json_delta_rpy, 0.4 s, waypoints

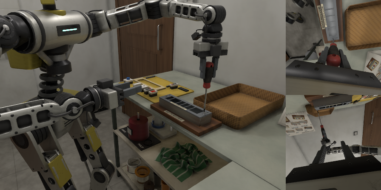R 359 -44 1029, 46 89 -1, -89 46 -5, 48. L 573 176 1027, 1 0 -100, 83 55 1, 33. Base. Camera 611 -598 1246, -34 86 -37, 93 36 -2

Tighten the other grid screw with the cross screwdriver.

{"right": {"position": {"x": 0.1, "y": 0.1, "z": -0.2}, "rotation": {"roll": 0.0, "pitch": 0.0, "yaw": -0.1}}, "left": {"position": {"x": 0.2, "y": 0.1, "z": -4.5}, "rotation": {"roll": 0.0, "pitch": 0.0, "yaw": -0.9}, "grip": 0.00}, "base": {"forward": 0.0, "left": -0.1, "turn_left": 0.0}}
